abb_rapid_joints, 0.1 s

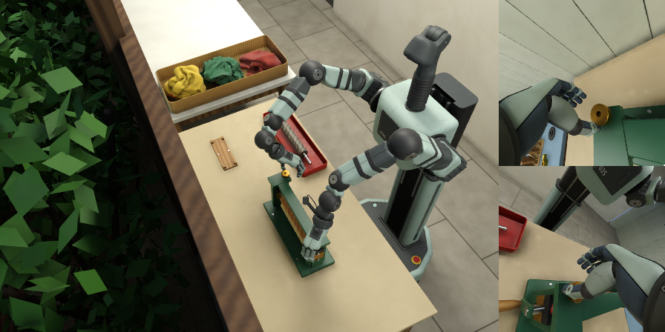R joints 125 9 24 75 -10 -80 -122, 485 -98 210, 1 0 -100, -82 58 0, 45, tips 14 9 104, 18 66 105, 4 67 105, -11 67 102. L joints 140 2 14 99 35 -9 25, 580 229 208, 0 0 -100, -82 -57 0, 49, tips 10 -5 104, 17 -67 105, 3 -67 106, -11 -67 102. Torso joints 735. Base. Camera 914 784 1487, -18 -60 -78, -92 39 -9
T_ROB_R: MoveAbsJ [125.4,9.5,24.5,74.6,-10.1,-80.3,-122.0], vmax, fine, tool0;
T_ROB_R: g_MoveTo 45.2;
T_ROB_R: Set_thumb [13.8,8.8,104.5];
T_ROB_R: Set_index [18.0,66.5,104.9];
T_ROB_R: Set_middle [3.7,66.7,105.1];
T_ROB_R: Set_ring [-10.9,66.7,102.3];
T_ROB_L: MoveAbsJ [140.3,2.1,14.5,98.7,34.7,-9.4,25.4], vmax, fine, tool0;
T_ROB_L: g_MoveTo 48.7;
T_ROB_L: Set_thumb [9.9,-5.4,103.9];
T_ROB_L: Set_index [17.4,-66.7,105.3];
T_ROB_L: Set_middle [3.2,-66.5,105.7];
T_ROB_L: Set_ring [-10.8,-67.2,102.3];
Set_torso [734.6];
Set_base [0.0,0.0,0.0];

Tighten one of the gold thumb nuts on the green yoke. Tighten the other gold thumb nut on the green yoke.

T_ROB_R: MoveAbsJ [125.9,9.0,25.4,76.3,-10.0,-79.0,-121.1], vmax, fine, tool0;
T_ROB_R: g_MoveTo 30.8;
T_ROB_R: Set_thumb [12.6,12.4,104.4];
T_ROB_R: Set_index [18.0,66.3,104.9];
T_ROB_R: Set_middle [3.7,67.0,105.1];
T_ROB_R: Set_ring [-10.8,66.2,102.3];
T_ROB_L: MoveAbsJ [137.8,1.2,14.0,93.6,34.4,-11.4,24.1], vmax, fine, tool0;
T_ROB_L: g_MoveTo 39.3;
T_ROB_L: Set_thumb [13.2,-15.0,104.9];
T_ROB_L: Set_index [17.3,-67.1,105.5];
T_ROB_L: Set_middle [3.2,-66.4,105.7];
T_ROB_L: Set_ring [-10.8,-67.4,102.3];
Set_base [0.2,0.2,0.0];
